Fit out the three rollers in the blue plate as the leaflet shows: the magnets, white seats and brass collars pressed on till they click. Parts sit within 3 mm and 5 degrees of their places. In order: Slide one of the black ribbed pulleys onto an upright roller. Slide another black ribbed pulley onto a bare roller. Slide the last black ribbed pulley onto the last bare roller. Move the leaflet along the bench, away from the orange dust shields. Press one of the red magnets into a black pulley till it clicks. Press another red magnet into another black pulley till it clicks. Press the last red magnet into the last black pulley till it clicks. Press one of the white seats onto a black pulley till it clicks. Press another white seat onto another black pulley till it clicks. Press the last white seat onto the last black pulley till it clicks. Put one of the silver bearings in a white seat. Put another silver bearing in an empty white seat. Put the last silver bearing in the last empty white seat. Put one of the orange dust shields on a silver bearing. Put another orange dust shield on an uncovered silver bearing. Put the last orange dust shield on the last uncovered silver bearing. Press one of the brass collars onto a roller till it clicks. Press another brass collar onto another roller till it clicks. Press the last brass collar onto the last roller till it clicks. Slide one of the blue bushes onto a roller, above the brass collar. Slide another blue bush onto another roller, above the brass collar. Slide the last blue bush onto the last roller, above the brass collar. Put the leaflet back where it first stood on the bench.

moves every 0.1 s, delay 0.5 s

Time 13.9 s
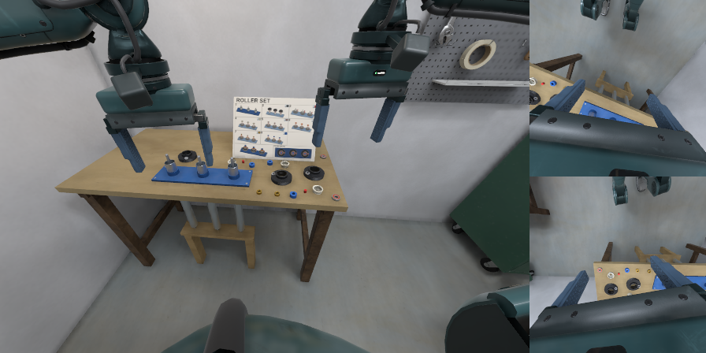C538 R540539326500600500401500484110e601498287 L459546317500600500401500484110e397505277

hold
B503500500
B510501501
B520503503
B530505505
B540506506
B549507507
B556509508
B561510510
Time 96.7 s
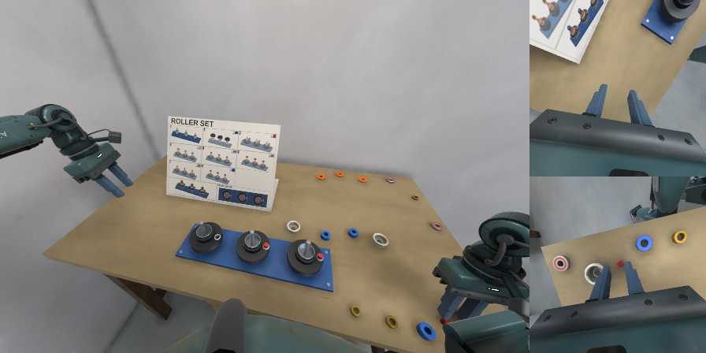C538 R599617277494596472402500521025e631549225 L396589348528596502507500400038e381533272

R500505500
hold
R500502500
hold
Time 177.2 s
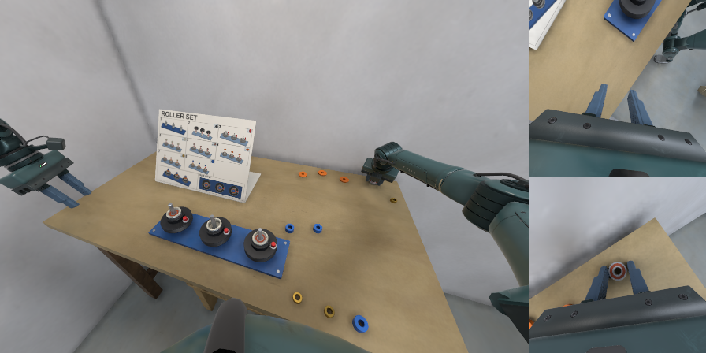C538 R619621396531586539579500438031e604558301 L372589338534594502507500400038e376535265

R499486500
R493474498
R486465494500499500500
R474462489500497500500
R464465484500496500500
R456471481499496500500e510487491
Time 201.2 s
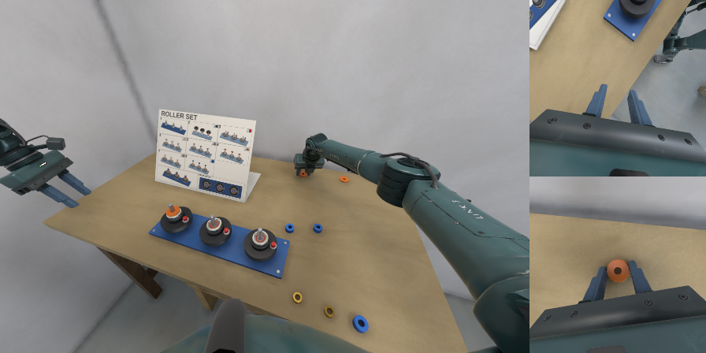C538 R545621410499590543600500504037e570557317 L372589338534594502507500400038e376535265

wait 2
R500494499
R499487499
R496474497500501500500
R492465493
R485459484
R478461476499501500500
R471466470499502500500
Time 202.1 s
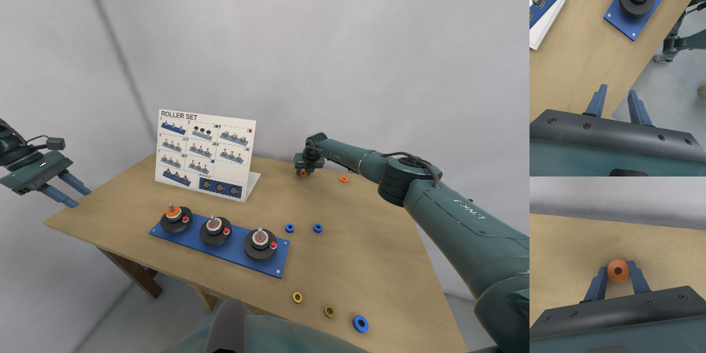C538 R545619410499590543600500503037e571556317 L372589338534594502507500400038e376535265

R466473467499502500500
R464479464499502500500
R463483463499502500500
R462487462499502500500
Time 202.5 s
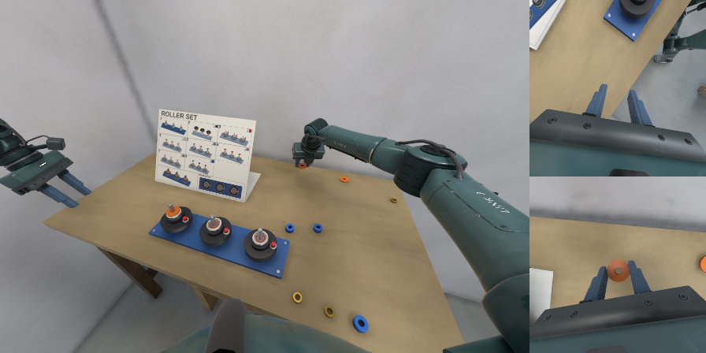C538 R539603404499590543600500502037e578548317 L372589338534594502507500400038e376535265

R461489461500503500500
R461492461
R461494461499502500500e481493505
R461495461499502500500e478491505
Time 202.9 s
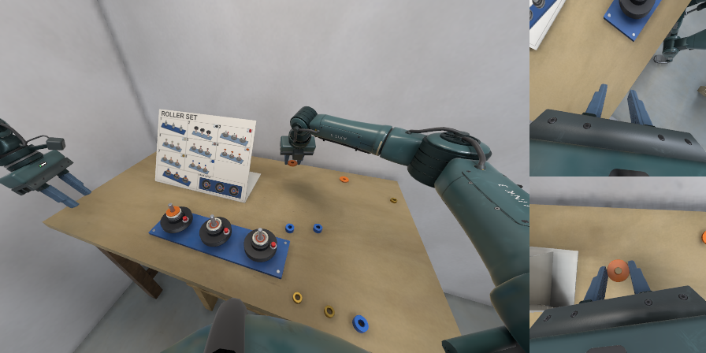C538 R525593390501590543600500499037e580542316 L372589338534594502507500400038e376535265

R461496461499503500500
R462498460499503500500
R461498460
R461499461500502500500
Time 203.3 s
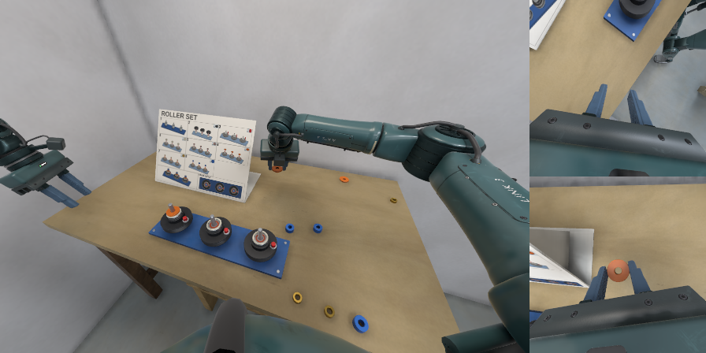C538 R508590374502590543600500495037e574540318 L372589338534594502507500400038e376535265

R461500461500503500500
R462501462
R463502463499502500500
R467503466499502500500
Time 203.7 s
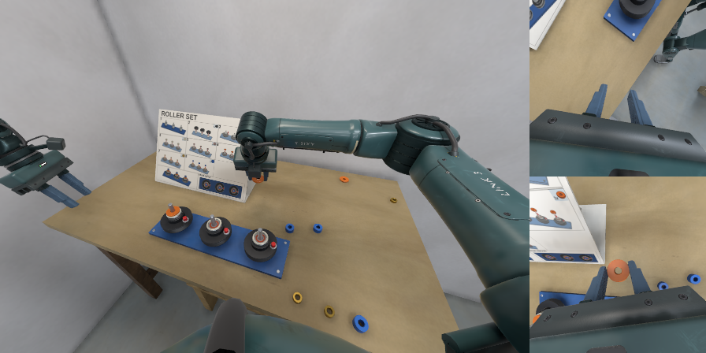C538 R492588358504591542600500492037e563538320 L372589338534594502507500400038e376535265

R471505471500502500500
R478507477500501500500
R484508483500501500500
R491508491
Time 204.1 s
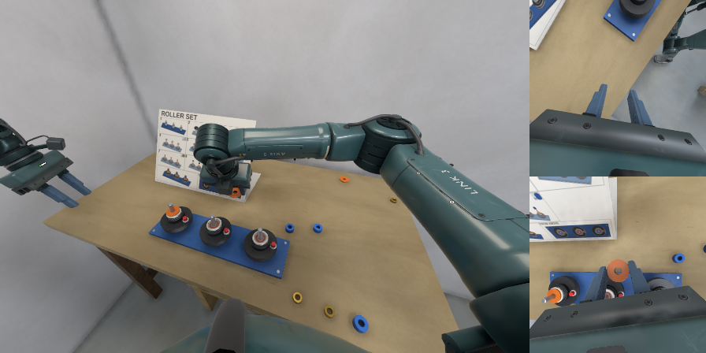C538 R476588342505591542599500488037e548538320 L372589338534594502507500400038e376535265

R496508496
hold
R499502500
hold
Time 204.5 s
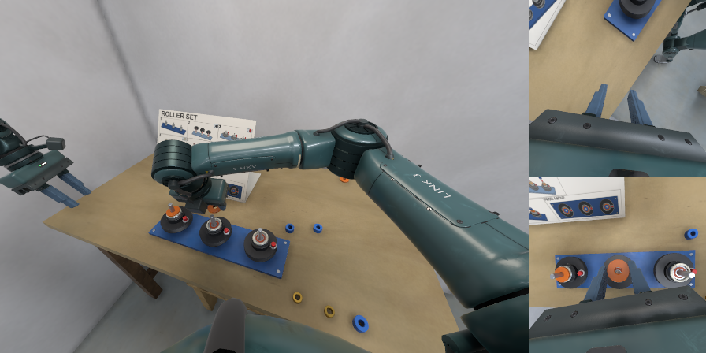C538 R466591332506591542599500486037e537539318 L372589338534594502507500400038e376535265

R500500500
hold
hold
R500501500
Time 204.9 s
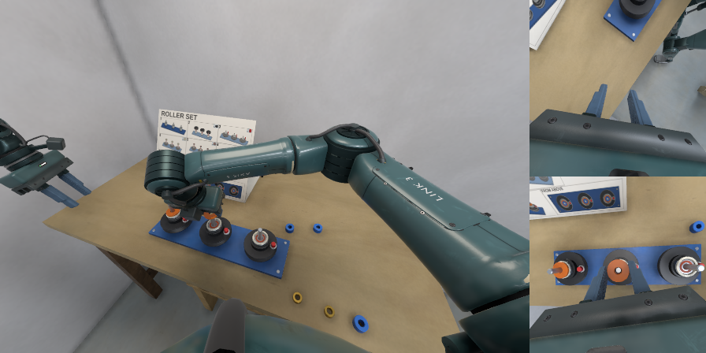C538 R465593331506591542599500486037e535540318 L372589338534594502507500400038e376535265

hold
R500502500
R500503500
R500505500
R500505500
R500506500
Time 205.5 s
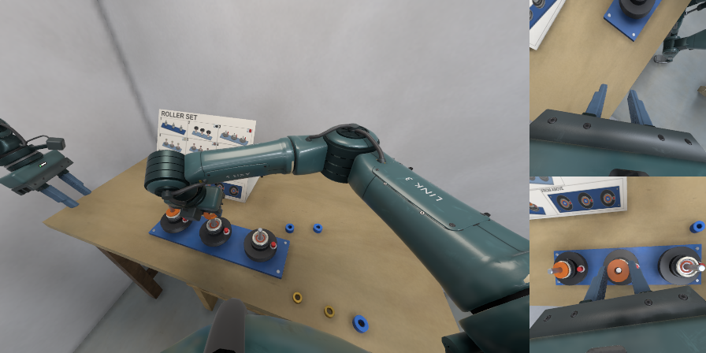C538 R465593331506591542599500486037e535540318 L372589338534594502507500400038e376535265

R500508500
R500510500
R500512500
R500512500
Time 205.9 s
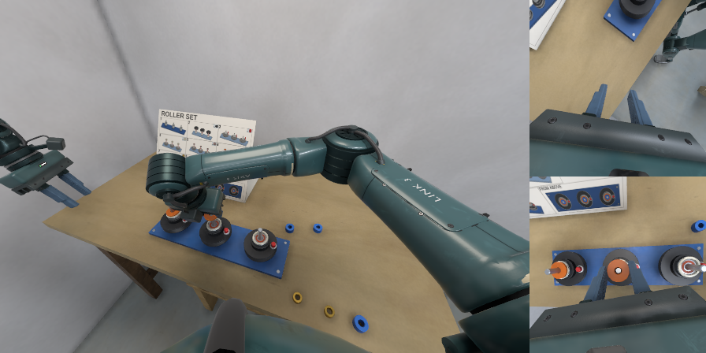C538 R465595331506591542599500486037e535541318 L372589338534594502507500400038e376535265

R500510500
R500508500
R500506500
R500504500500500500514
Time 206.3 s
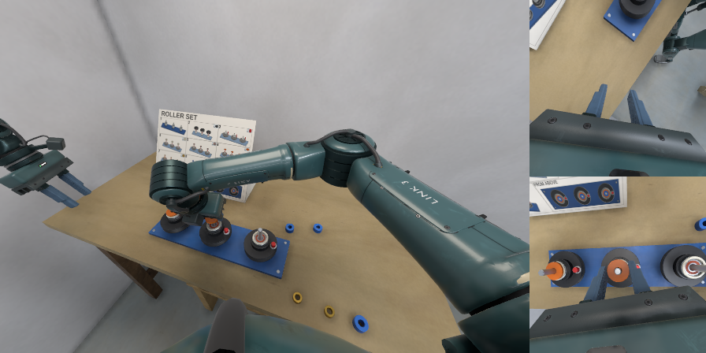C538 R465600331506591542599500486037e535543318 L372589338534594502507500400038e376535265

hold
hold
hold
hold
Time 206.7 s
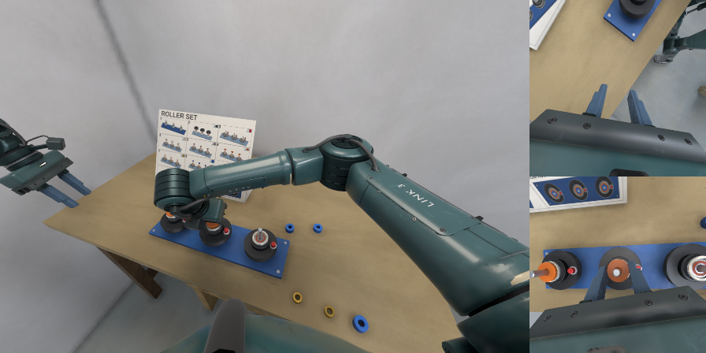C538 R465603331506591542599500486037e535545318 L372589338534594502507500400038e376535265

hold
R500494500
R501486500
R501474500
R503467501500500500504
R510472506
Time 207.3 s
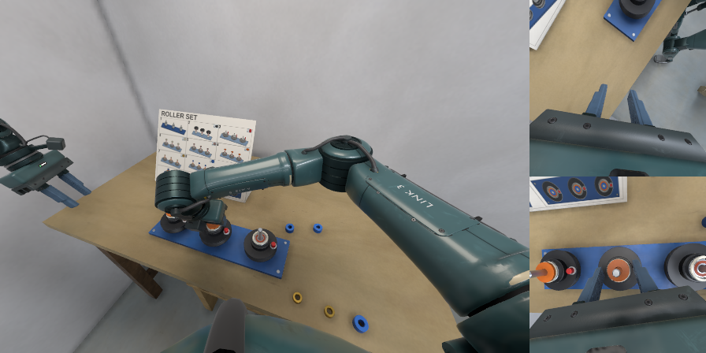C538 R465603331506591542599500486051e535545318 L372589338534594502507500400038e376535265

R520483512
R532493519
R541497525
R547500528
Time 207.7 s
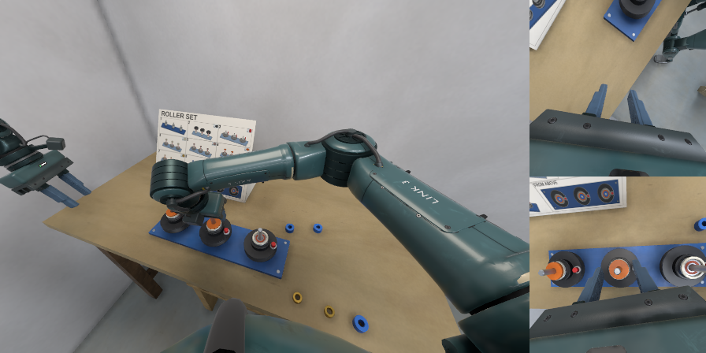C538 R466594331506591542599500486053e536541318 L372589338534594502507500400038e376535265

R549500528
R549500528
R549500528
R549501529e544499492
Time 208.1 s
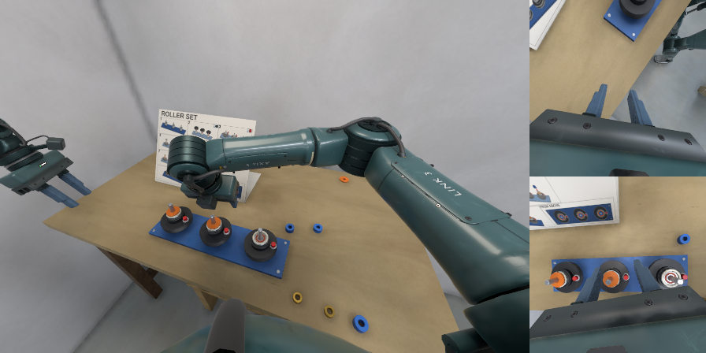C538 R478589338506591542599500486055e549538320 L372589338534594502507500400038e376535265

R549501529e543497489
R549501529
R549502528
R549501529
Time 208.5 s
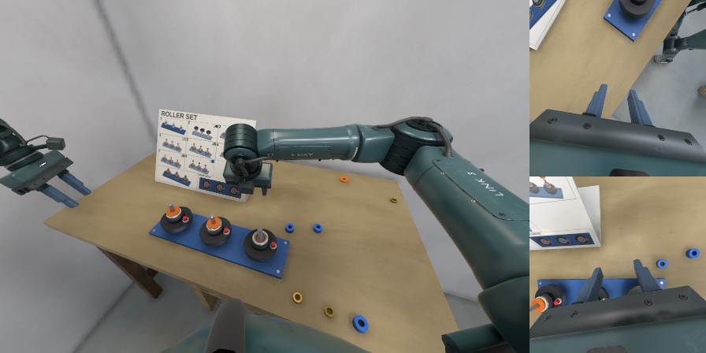C538 R498589350506591542599500486055e569539319 L372589338534594502507500400038e376535265

R550504528
R549504528
R549505528
R549506528e519501488
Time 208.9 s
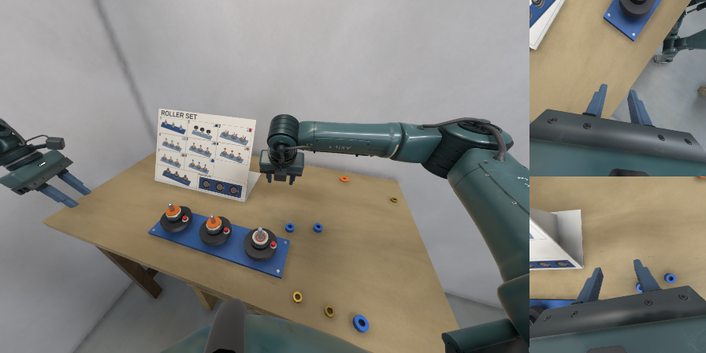C538 R519589361506591542599500486055e586538314 L372588338534594503507500400038e376535265

R549507528
R548508528501500500500
R548510528
R548512528
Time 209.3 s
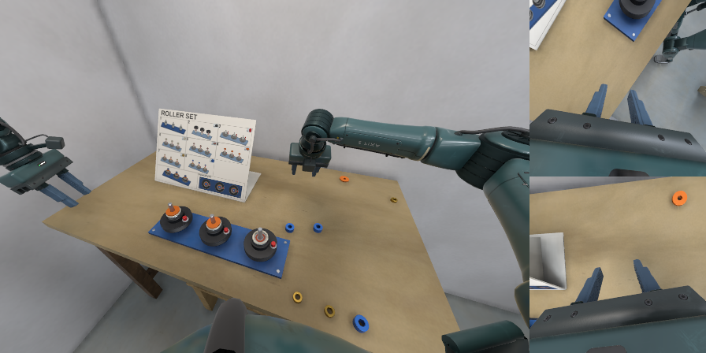C538 R539591373506591541599500486055e597540308 L372588338534594503507500400038e376535265

R547515527
R546519527
R543523525
R536526521
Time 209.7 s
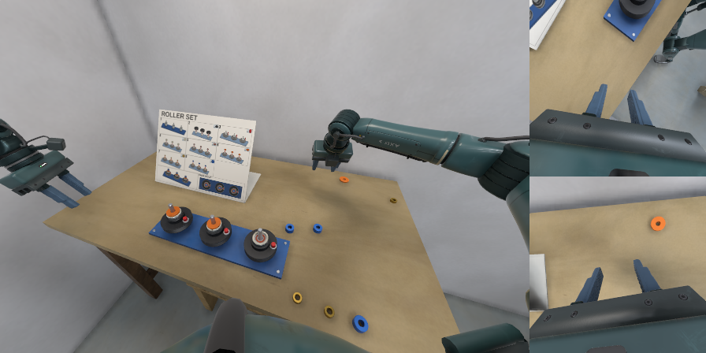C538 R560595384506591541599500486055e603542304 L372589338534594502507500400038e376535265

R528528516
R518528511
R511525507
R504519504501501500500
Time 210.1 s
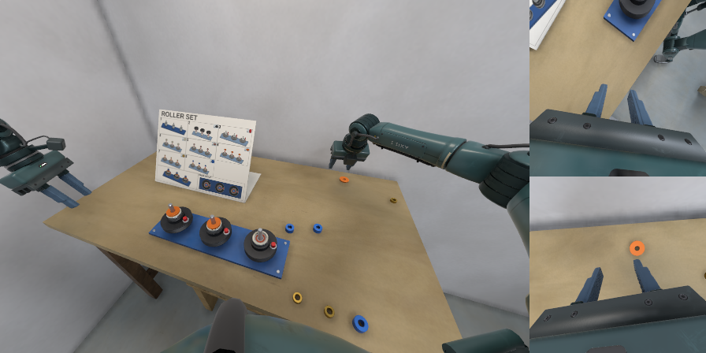C538 R579603395506591541599500486055e603546303 L372589338534594503507500400038e376535265

R501512501
R500506500
hold
hold
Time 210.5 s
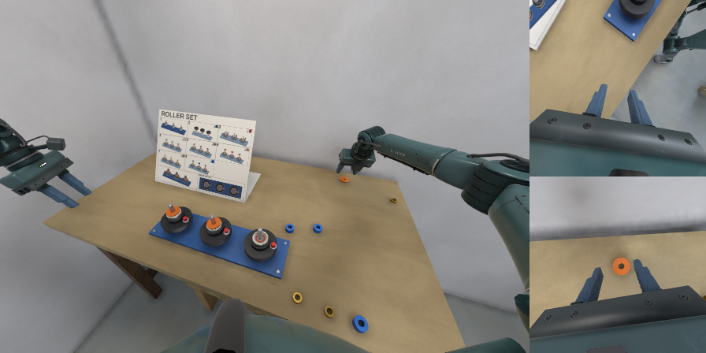C538 R588614400506591541599500486055e600551305 L372589338534594502507500400038e376535265

hold
hold
R500502500
R500504500
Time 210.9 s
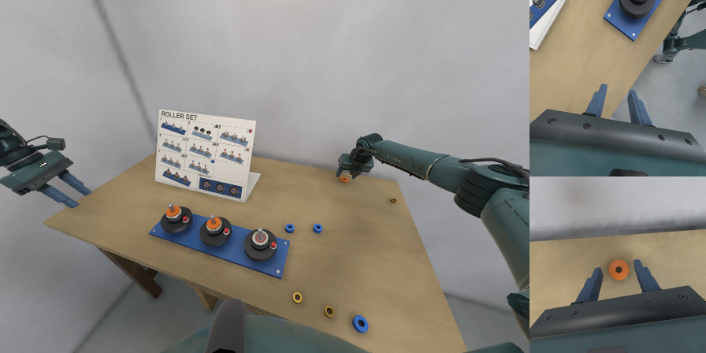C538 R589617400506591542599500485055e600553306 L372589338534594502507500400038e376535265

R500507499
R500507499
R500507500
R500506500
R500505500
hold
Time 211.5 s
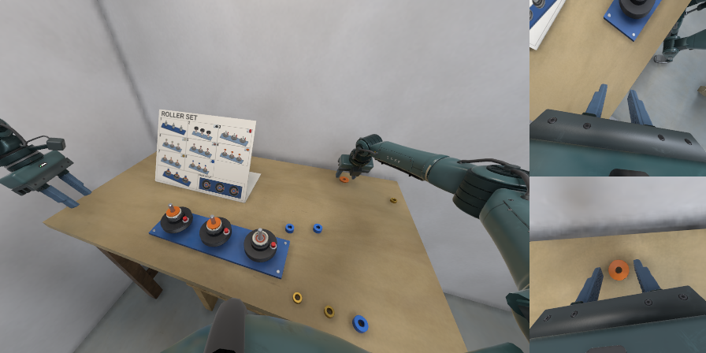C538 R589619400506591542599500485055e599554306 L372589338534594502507500400038e376535265

hold
hold
R500500500500500500460
R500500500500500500460
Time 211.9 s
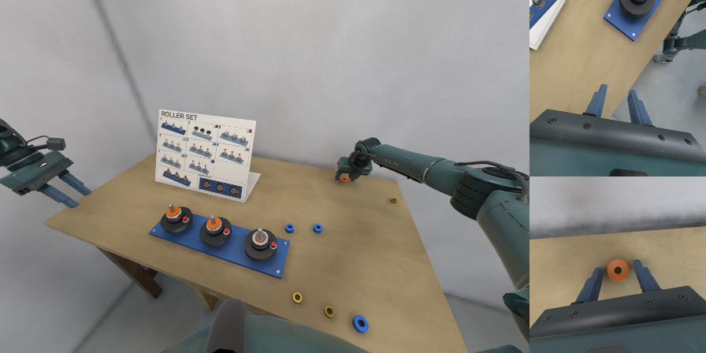C538 R589621400506591542599500485055e599555306 L372589338534594502507500400038e376535265

R500500500500500500460
R500500500500500500460
R500500500500500500490
R500500500500500500490
R500500500500500500490
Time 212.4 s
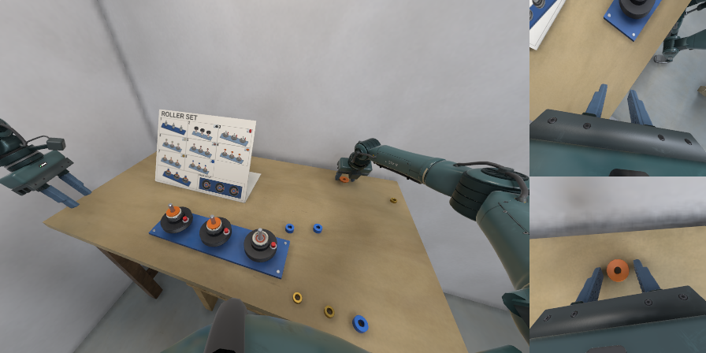C538 R589621400506591542599500485046e599555306 L372589338534594502507500400038e376535265

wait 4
R500494500
R499486499500499500500
R495472496500498500500
R490463491500496500500e514480492
R481459483500493500500
R473462475499489500500
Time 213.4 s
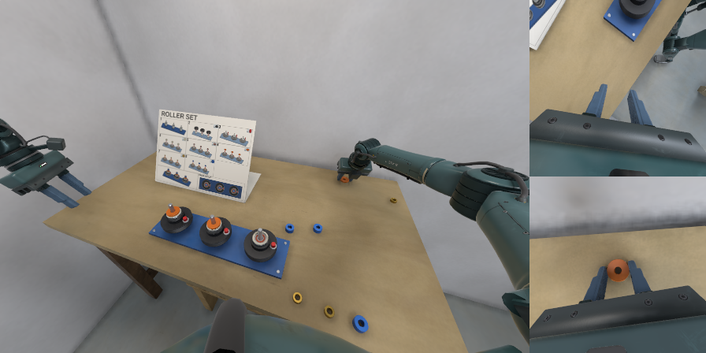C538 R589621400506591542599500485038e599554306 L372589338534594502507500400038e376535265

R466468469499486500500
R462474466500485500500
R459479463500484500500
R458483462499484500500
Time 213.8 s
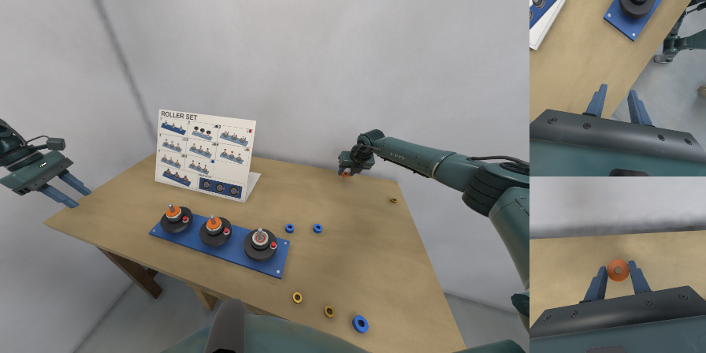C538 R586609398505590543599500489038e604548303 L372589338534594502507500400038e376535265

R457487461499483500500
R457490461499483500500
R457492461499483501500e502495497 Le500500500
R456494461499483501500
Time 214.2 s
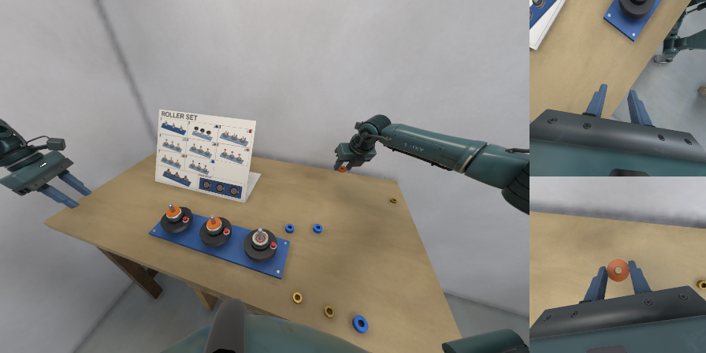C538 R571597385497590543600499509038e611543297 L372589338534594502507500400038e376535265

R455495460500483500500
R455496460500483500500
R456497460499483500500
R456498460499483501500
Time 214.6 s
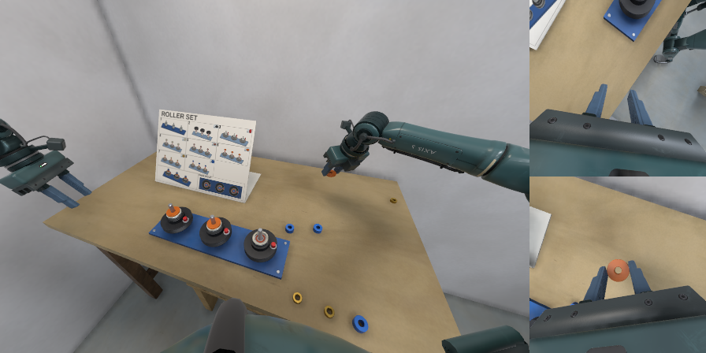C538 R554591369487591540595499532038e613542294 L372589338534594502507500400038e376535265

R456499460500483501500e488497512
R456500460500483500500e483497516
R457501461500483500500e478497518
R458502462499483500500
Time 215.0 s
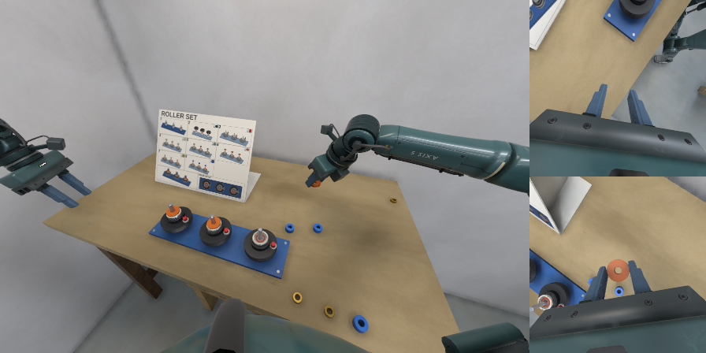C538 R533589351477591535583499556038e611541296 L372589338534594502507500400038e376535265

R462503465499485500500
R467504470500487500500
R474507476500490501500
R481509482500492501500
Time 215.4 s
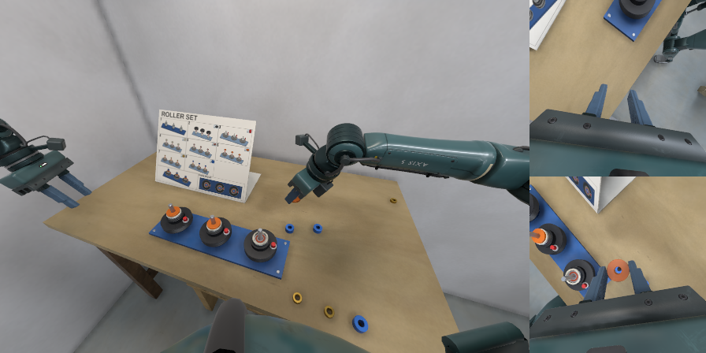C538 R517589336470591530569499573038e604540303 L372589338534594503507500400038e376535265

R489509490500495500500
R495507495
R498504499
hold
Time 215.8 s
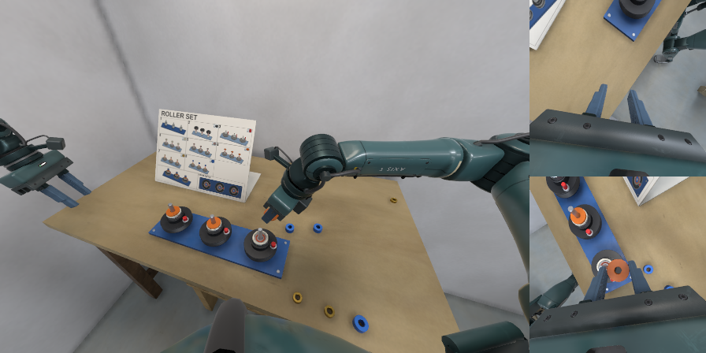C538 R502590323465591523552499585038e595541310 L372589338534594502507500400038e376535265

hold
R500500500
hold
hold
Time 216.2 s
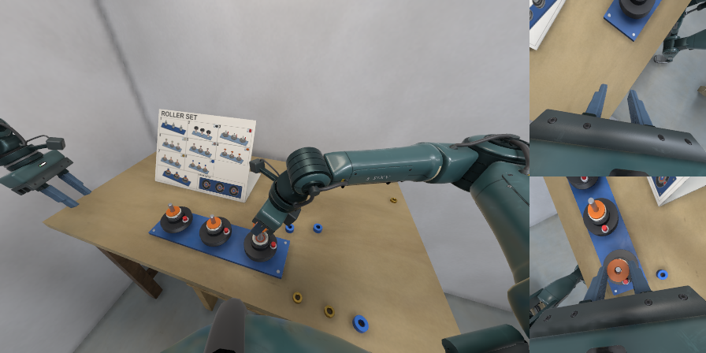C538 R497593319463591520547499588038e592542311 L372589338534594502507500400038e376535265

R501501500
R501502500
R501503500
R500503500
R500504500
R500506500
R500507500
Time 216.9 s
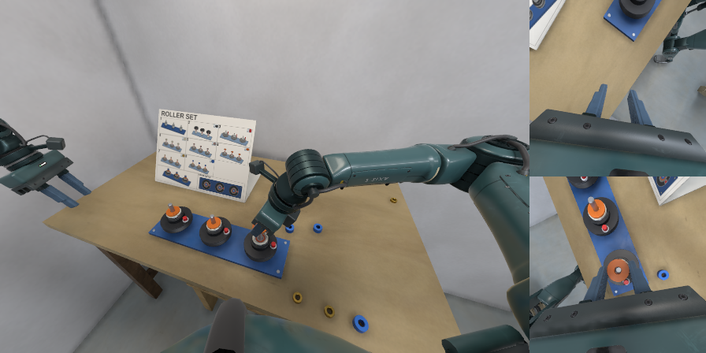C538 R497594319463591520547499588038e592543311 L372589338534594502507500400038e376535265

R500509500
R500510500
R500511500
R500511500
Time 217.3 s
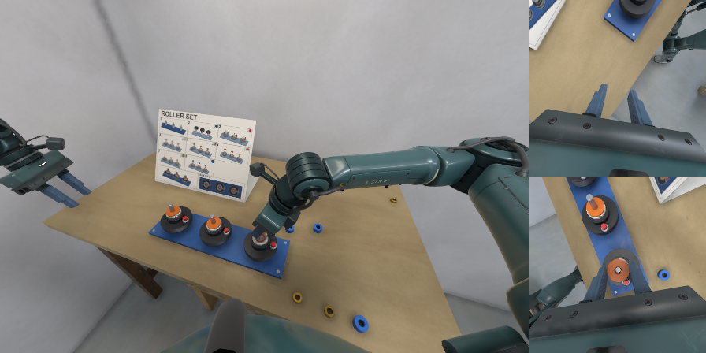C538 R497596319463591520547499588038e592544311 L372589338534594502507500400038e376535265

R500510500
R500509500
R500506500
R500503500500500500513
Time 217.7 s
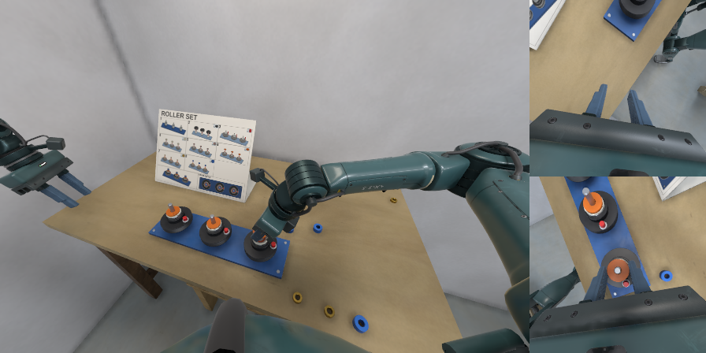C538 R497599319463591520547499588038e592546311 L372589338534594502507500400038e376535265

R500501500
hold
hold
hold
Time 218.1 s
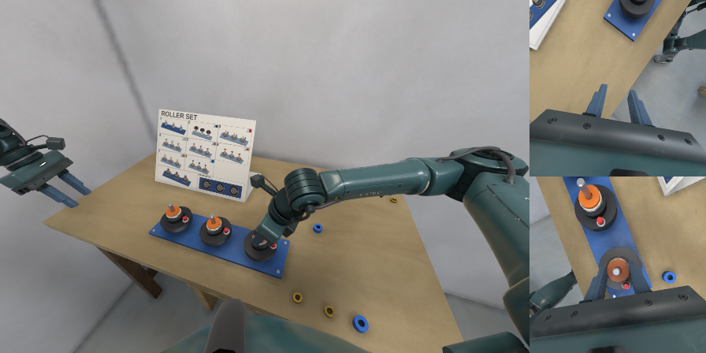C538 R497603319463591520547499588038e592548311 L372589338534594502507500400038e376535265

hold
R500494500e502494500 L505496498
R501485501e502489500 L511493496
R504473502e504482499 L524491492500501500500
R509465503499500500487 L536492488500502500500
R522463509499501500500 L546493485500502500500e491493480
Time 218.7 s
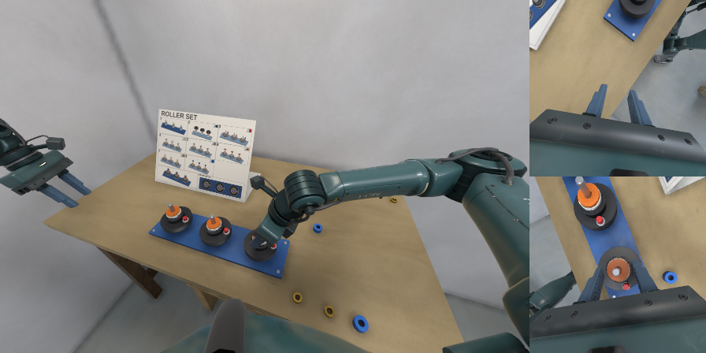C538 R497603319463591520547499588051e592548311 L372589338534594502507500400038e376535265

R536469516499502499500 L551494483500502499500
R546478521499503498500 L554497482500502499500
R550485522499503498500 L553499482500502499500
R552490523499503498500 L553500482499502500500
